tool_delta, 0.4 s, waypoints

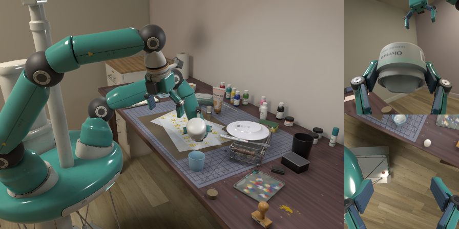R -21 332 764, 14 97 20, 82 0 -57, 95. L 92 485 941, -17 -50 -85, -99 12 12, 74. Camera 1443, 0 41 91, 100 1 0

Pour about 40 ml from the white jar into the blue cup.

R500500500 L500491500510500482490
